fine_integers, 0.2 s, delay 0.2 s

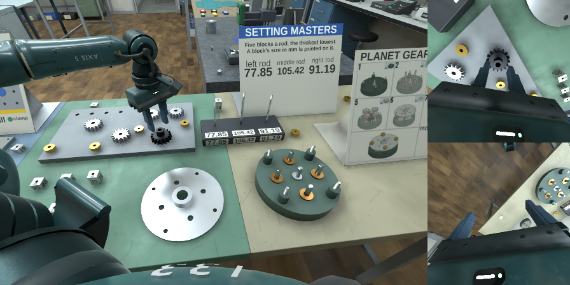R 382 -291 334, 0 0 -100, 0 100 0, 110. L 422 418 81, 0 -1 -100, -98 19 0, 37. Base. Head 30 43. Camera 101 42 444, 63 37 -69, 51 -86 0
38209,-29125,33434,2,31415,5,11000,42206,41792,8149,19913,-24176,88,3746,0,0,0,5323,7555

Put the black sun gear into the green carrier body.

38211,-29121,33436,2,31414,3,11000,42426,41926,5333,19914,-24176,88,3746,-13,6,1,5311,7554
